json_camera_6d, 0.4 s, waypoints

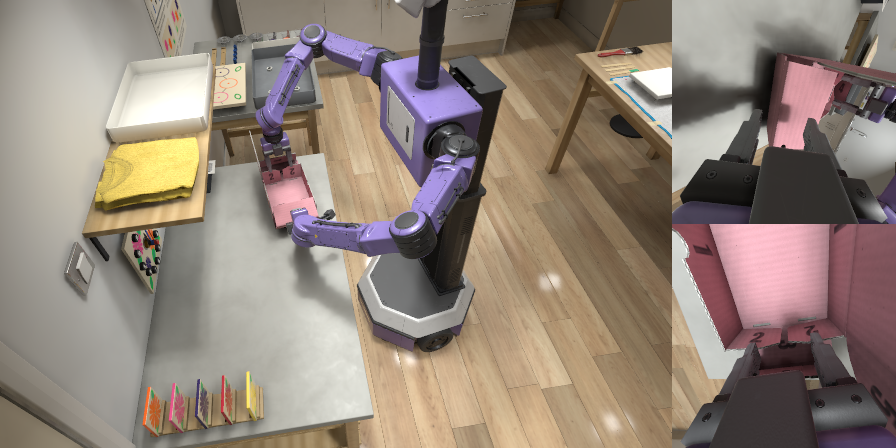R -206 -217 1655, 7 67 74, -94 29 -17, 67. L -121 -10 1451, -19 -14 97, -22 -96 -18, 56. Base. Camera 1150, -6 -67 -74
{"right": {"position": [-0.206, -0.217, 1.655], "rotation": [0.325, 0.689, -0.648, -0.943, 0.289, -0.167], "gripper": 0.067}, "left": {"position": [-0.121, -0.010, 1.451], "rotation": [-0.957, 0.248, -0.150, -0.219, -0.958, -0.185], "gripper": 0.056}, "base": [0.000, 0.000, 0.000]}

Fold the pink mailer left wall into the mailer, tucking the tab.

{"right": {"position": [-0.203, -0.212, 1.664], "rotation": [0.325, 0.690, -0.647, -0.942, 0.296, -0.159], "gripper": 0.068}, "left": {"position": [-0.136, -0.044, 1.489], "rotation": [-0.957, 0.251, -0.148, -0.247, -0.968, -0.045], "gripper": 0.053}, "base": [0.000, 0.000, 0.000]}
